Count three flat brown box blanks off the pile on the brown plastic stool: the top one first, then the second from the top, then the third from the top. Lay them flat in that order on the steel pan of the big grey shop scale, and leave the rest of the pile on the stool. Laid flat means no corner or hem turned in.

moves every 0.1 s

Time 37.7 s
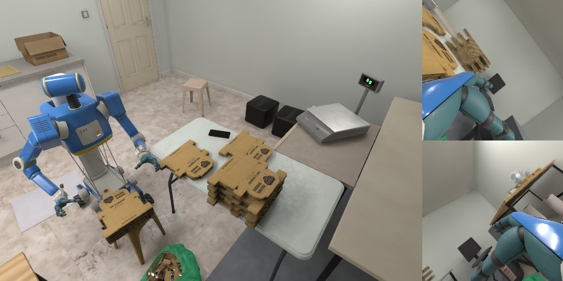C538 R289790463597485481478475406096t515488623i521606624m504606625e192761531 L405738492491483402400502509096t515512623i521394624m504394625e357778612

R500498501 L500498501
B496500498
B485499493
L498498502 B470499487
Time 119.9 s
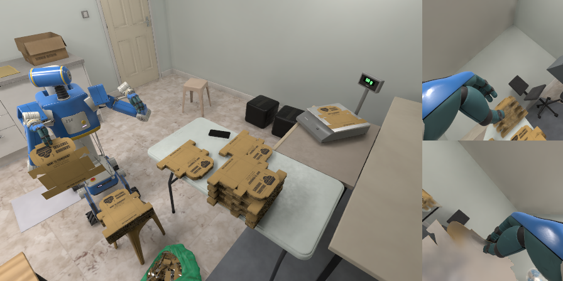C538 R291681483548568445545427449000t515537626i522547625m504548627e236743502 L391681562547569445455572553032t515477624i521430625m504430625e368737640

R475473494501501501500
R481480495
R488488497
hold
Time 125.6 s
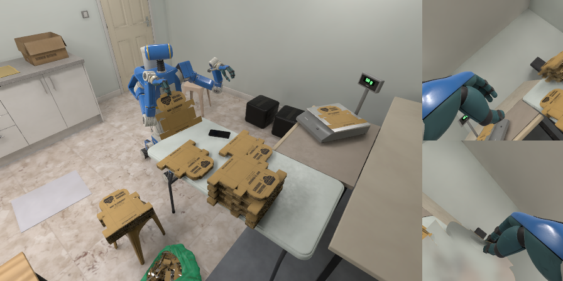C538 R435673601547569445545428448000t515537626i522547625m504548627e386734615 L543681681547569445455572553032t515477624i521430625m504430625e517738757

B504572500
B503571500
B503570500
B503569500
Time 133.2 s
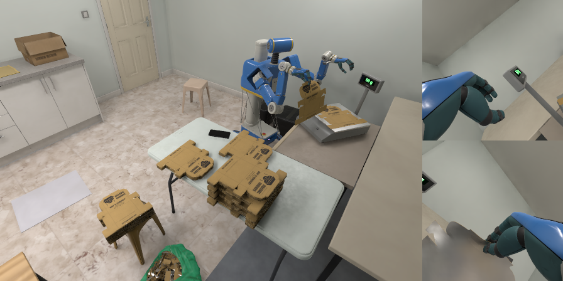C538 R677673638546569444544428447000t515537626i522547625m504548627e632734655 L787681715545569444457572554032t515477624i521430625m504430625e767738795

hold
hold
hold
hold
hold
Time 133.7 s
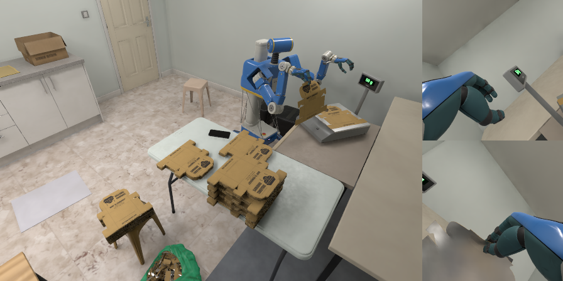C538 R677673638546569444544428447000t515537626i522547625m504548627e632734655 L787681715545569444457572554032t515477624i521430625m504430625e767738795

R509499502500502500500
R520499503499504499500
R532498504499505499500
R541498504498506499500
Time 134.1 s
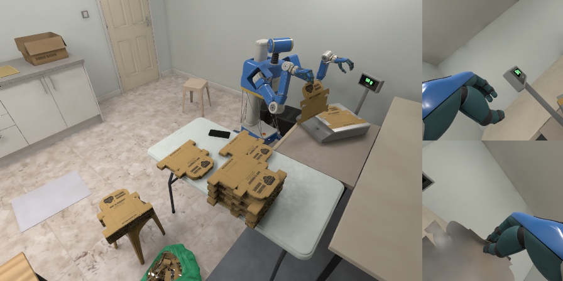C538 R684673639544569442541427445000t515537626i522547625m504548627e635733656 L787681715545569444457572554032t515477624i521430625m504430625e767738795

R549498505498508499500
R553499505498509499500
R555499504498508498500
R556499503497508498500
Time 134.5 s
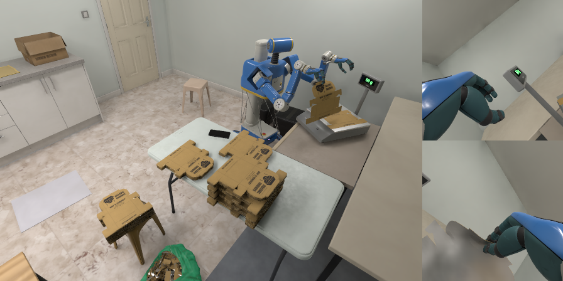C538 R705673639537567435534426442000t515537626i522547625m504548627e645729659 L787681715545569444457572554032t515477624i521430625m504430625e767738795

R556498502497508498500
R555498502497508498500
R555498500497507498500
R555499498497507498500
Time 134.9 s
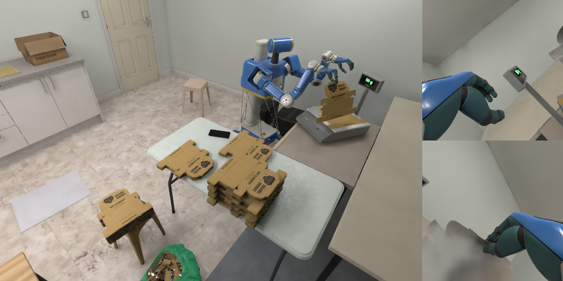C538 R729672639530563429525423442000t515537626i522547625m504548627e657723665 L787681716545569444457572554032t515477624i521430625m504430625e767738795

R555499496497506498500e523475513
R553499494497505498500e519467509
R546498491497504498500e515465507
R539498490497502498500e514470509
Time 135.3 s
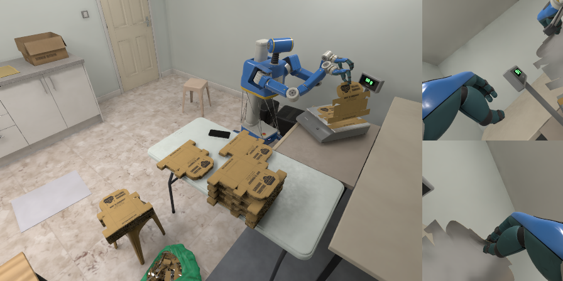C538 R750672636525560424519420443000t515537626i522547625m504548626e666711670 L787681716545569444457572554032t515477624i521430625m504430625e767738795

R528498490498501499500
R519500492498500499500
R509507499
R500516506
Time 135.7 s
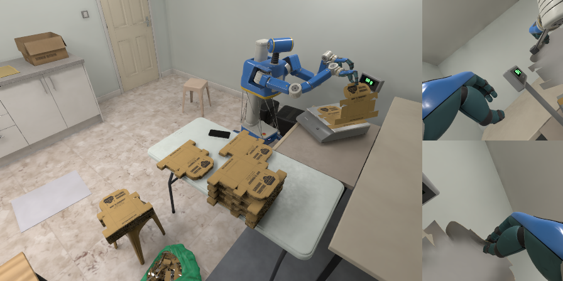C538 R760673633525557422518418446000t515537626i522547625m504548626e670706673 L787681716545569444457572554032t515477624i521430625m504430625e767738795

R493522515
R489525524
R487526532
R486528535
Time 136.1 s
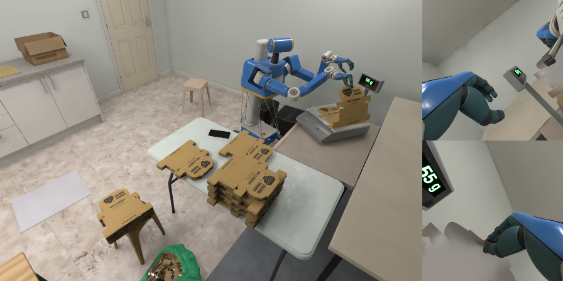C538 R757684642525557422518418446000t515537626i522547625m504548627e668716673 L787681716545569444457572554032t515477624i521430625m504430625e767738795

R486531537
R486534537e497525506
R486537536e497524507
R486540535e496525508
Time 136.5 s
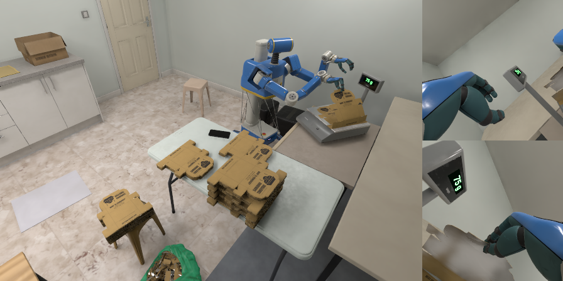C538 R752698657525557422518418446000t515537626i522547625m504548627e667726675 L787681716545569444457572554032t515477624i521430625m504430625e767738795

R487542533e495532513
R488544530499500499500
R490546526
R491546522
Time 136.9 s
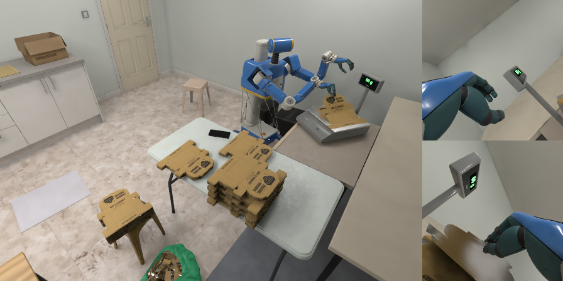C538 R748716669526556421517417447000t515537626i522547625m504548627e664739680 L787681716545569444457572554032t515477624i521430625m504430625e767738795

R492545518
R493542515
R495536510e493515507
R497529507
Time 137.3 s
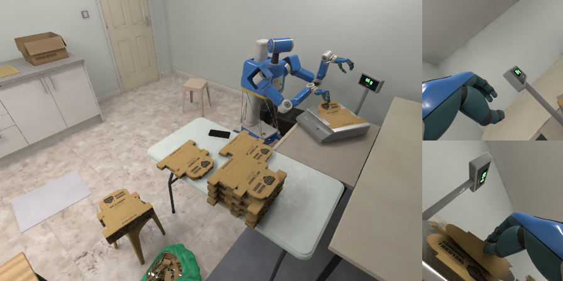C538 R746733676526556421517417447000t515537626i522547625m504548627e660748684 L787681716545569444457572554032t515477624i521430625m504430625e767738795

R497521503
R498515502
R498507501
hold
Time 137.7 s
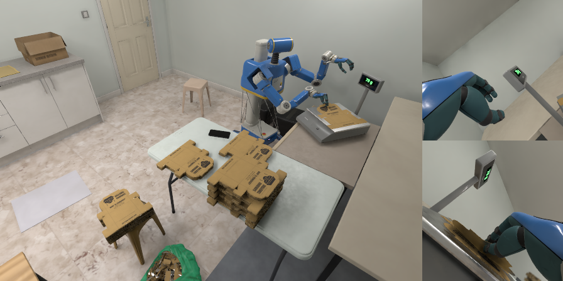C538 R746740677526556421517417447000t515537626i522547625m504548627e658751685 L787681716545569444457572554032t515477624i521430625m504430625e767738795

R499499500
hold
hold
hold
